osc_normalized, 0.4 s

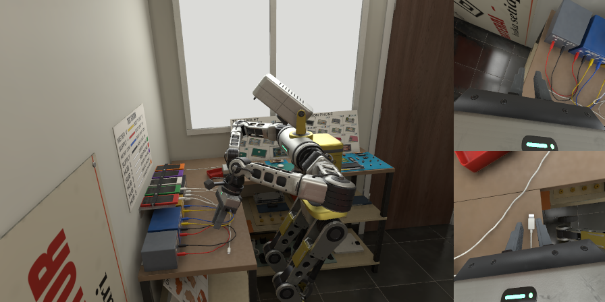R 338 -245 48, 2 -39 -92, -100 -8 1, 27. L 447 370 205, 43 6 -90, 14 -99 0, 21. Base. Camera 448 1152 740, -6 -94 -34, -99 8 -6

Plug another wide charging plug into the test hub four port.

[-0.003, 0.004, -0.165, 0.009, -0.011, -0.038, 0.52, 0.000, 0.000, 0.000, 0.000, 0.000, 0.000, 0.63, 0.000, 0.000, 0.000]
